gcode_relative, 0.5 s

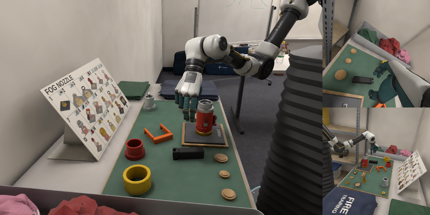R 564 -222 164, 0 0 -100, 86 50 0, 43, tips 15 18 124, 24 76 126, 7 76 125, -10 40 66, -21 39 59. Base. Camera 1043 236 490, -55 -72 -42, -79 61 -2

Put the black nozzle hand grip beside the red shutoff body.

G91 G1 X3.9 Y-3.8 Z-3.2 A0.3 B0.2 C0.0 S43.4
M100 (base) 0.2 -0.1 0.0
